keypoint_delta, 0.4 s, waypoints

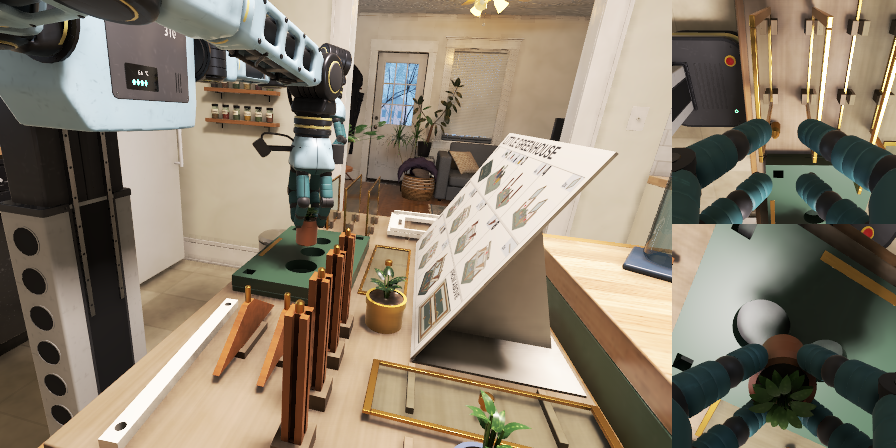R -36 174 576, -1 100 -1, -29 1 96, 15, tips 19 -16 129, 19 15 129, -19 15 129, -19 -16 130. L -23 102 903, -4 98 -17, 97 0 -23, 14, tips 19 15 131, 19 -15 131, -19 -15 131, -19 15 131. Base. Camera 295, 2 30 95, 100 -7 0

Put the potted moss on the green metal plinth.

R524525598498501519506500491t499519491i500469481m500469481r500533480 L500500500504500499496500501t500500500i500500500m500500500r500500500 B500500500
